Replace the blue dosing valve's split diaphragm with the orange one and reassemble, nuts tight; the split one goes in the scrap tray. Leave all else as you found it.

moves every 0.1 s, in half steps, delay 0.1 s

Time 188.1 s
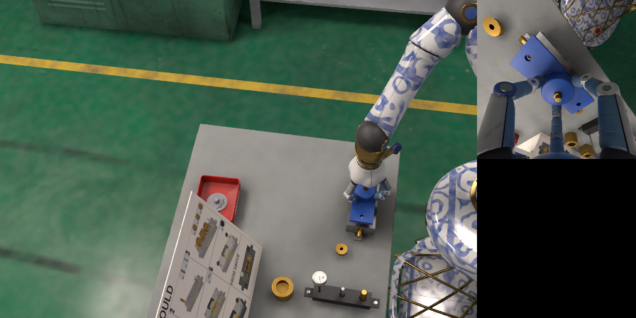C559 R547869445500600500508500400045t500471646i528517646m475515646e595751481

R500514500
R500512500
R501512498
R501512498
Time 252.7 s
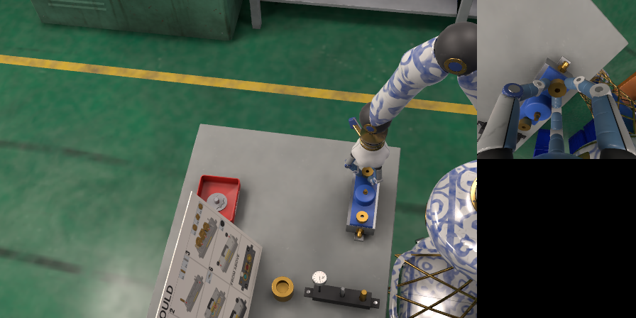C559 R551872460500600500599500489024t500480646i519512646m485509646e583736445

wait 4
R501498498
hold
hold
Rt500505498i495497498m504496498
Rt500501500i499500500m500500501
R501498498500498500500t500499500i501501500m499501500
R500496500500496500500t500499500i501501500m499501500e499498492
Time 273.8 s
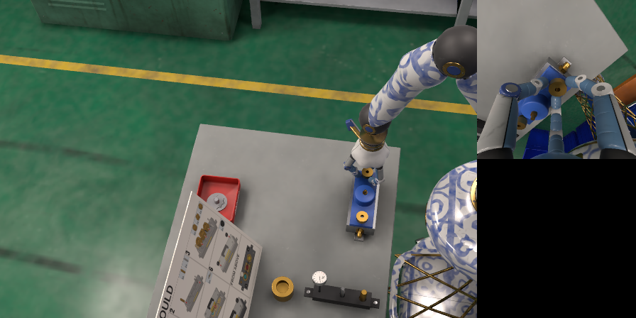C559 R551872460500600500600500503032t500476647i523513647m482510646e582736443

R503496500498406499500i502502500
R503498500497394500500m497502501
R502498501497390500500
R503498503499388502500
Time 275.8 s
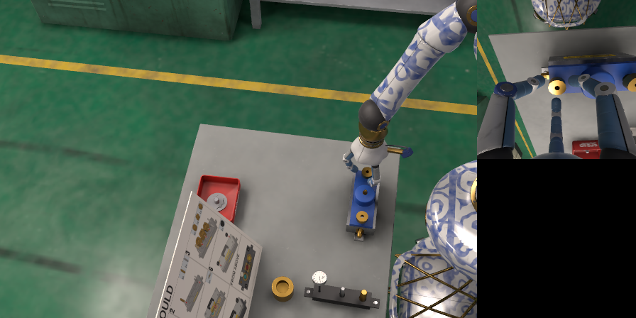C559 R551871461500600500437500422043t500471647i526515647m475514647e599744476

R500500497498388499500
R500500497498388499500e517528538
R501500498499388502500
R503500497499388502500
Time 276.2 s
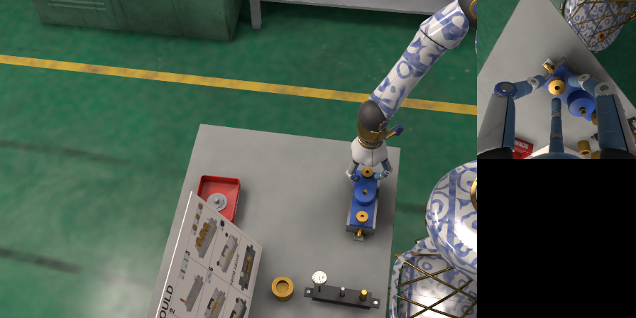C559 R551871461500600500514500401044t500471647i526515647m475514647e602749483

R501500496500386500500e515528529
R501500498500388500500
R503502500500388500500
R503504497500388500500m499504500e510528525
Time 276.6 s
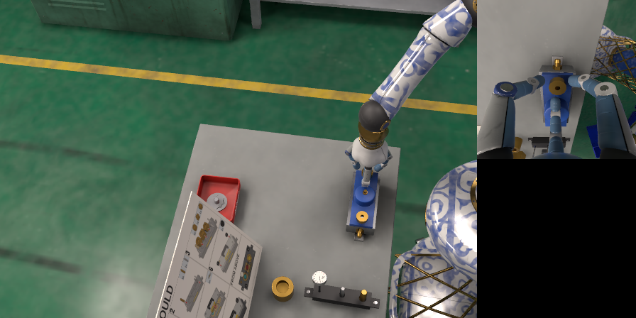C559 R551871461500600500582500443042t500471647i526515647m476512646e606755489

R503504497498390499500m498503500
R503502500498396499500m499501500
R502504501499414502500
R502506501499438502500e507518514
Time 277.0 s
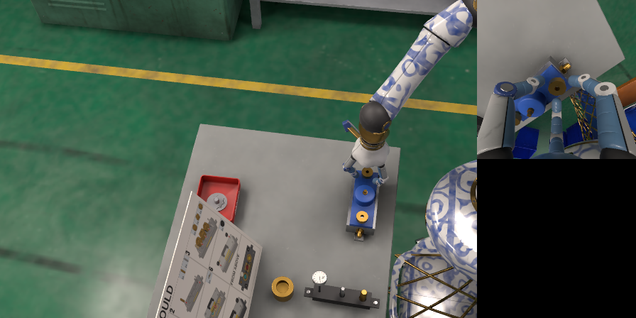C559 R552872460501600500598499517044t500470647i526515647m474515647e608760494

R503506500500464500500
R501504498500484500500
hold
hold
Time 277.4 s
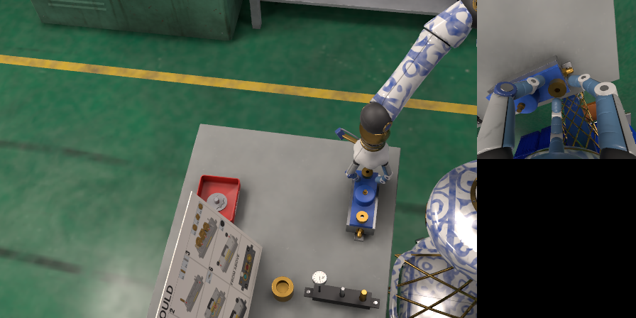C559 R552873460500600500592500540044t500470647i526515647m474515647e608763496

hold
Rt500505500i496497500m504497500
hold
Rt500505500i496497500m504497500
Rt500505500i495497500m504497500
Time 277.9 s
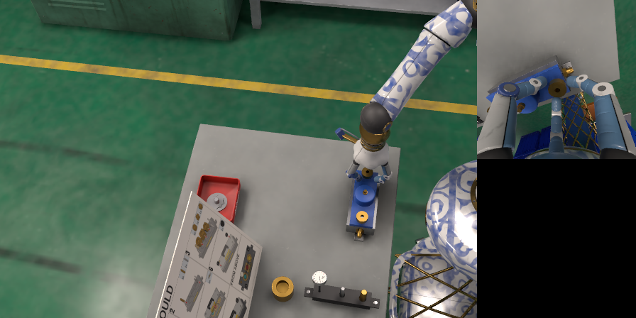C559 R552873460500600500592500540036t500475647i523513647m477513647e608763496

Rt500505500i495498500m504498500
Rt500505500i498499500m505498500
Rt500501500i500500499m505498500
Rm505497500
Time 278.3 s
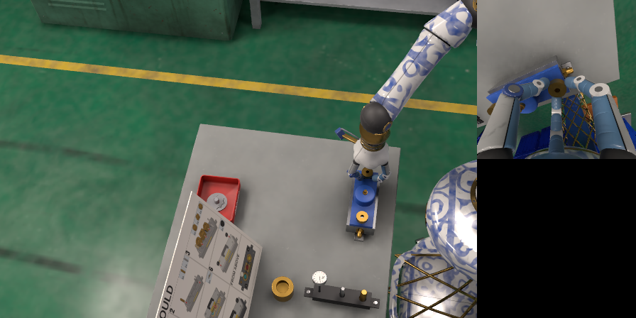C559 R552873460500600500592500540028t500479647i521512647m482511647e608763496

Rm505497500
Rt500502499i499499499m501499499
Rt500507497i492495497m506496496
Rt500511496i487493495m511493494
R499498502500512500500t500511496i488493495m511493494
R499498502500532500500
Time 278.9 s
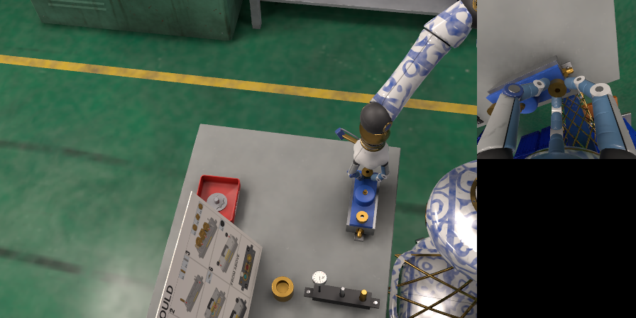C559 R552873460500600500592500539024t500480647i519512646m485509646e608763496

R499498502500560500500m511493494e497488492
R497498500503588500500i489493495m512492494e491486489
R497500500503604500500t500511495i488492494m512492493
R499498502500608500500t500512494i486491493m514491492
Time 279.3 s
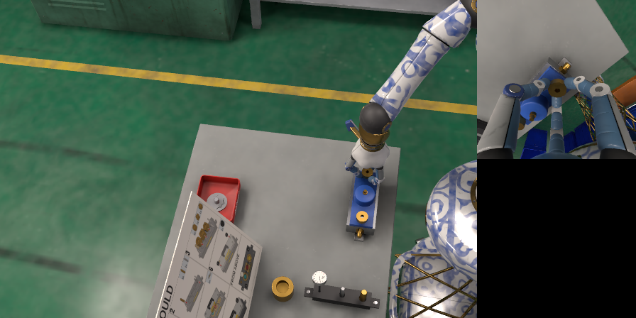C559 R551873460500600500599500490024t500481647i519511646m485509646e607761494

R499498502500608500500t500513494i485490492m515490491
R497498503500608500500e488478480
R497500503501608498500i485492492m513488491
R499500504501610498500i484493492m511486491
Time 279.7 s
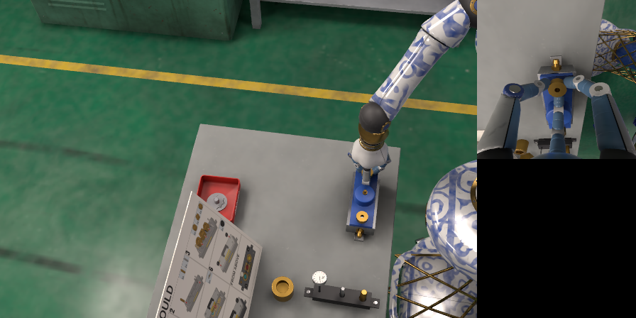C559 R551873460500600499563500422023t500481646i520510646m488511646e605756490

R500498503503608500500e485474471
R500498503503608500500
R502498504501608498500
R500498503501608498500
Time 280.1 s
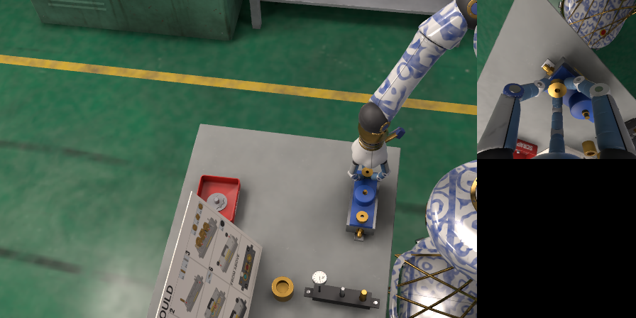C559 R551873461500600500489500401023t500481646i519511646m486510646e602751485

R502498504500608500500e488478471
R503498503500610500500
R503498503500608500500i485492493m513486491
R503498503501608498500
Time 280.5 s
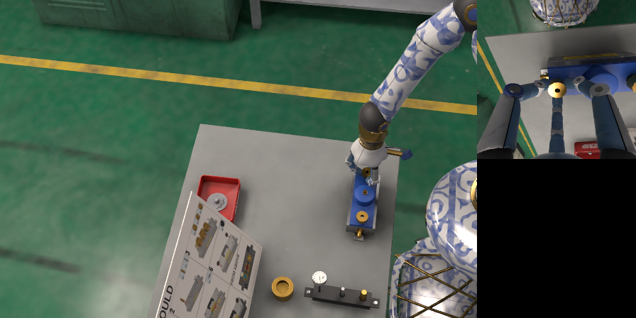C559 R551873461500600500421500438023t500481646i519511646m486510646e598746478

R504498501501608498500e486484470
R503500500501610498500
R504498498501608498500
R504498498501608498500
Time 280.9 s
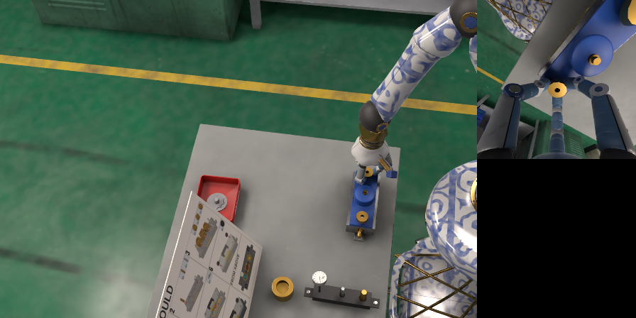C559 R551873461500600500401500513023t500481646i519511646m486510646e595742471

R504498498503608500500m512485491
R504498498503608500500
R503498497501608498500e486490470
R503498497500608500500
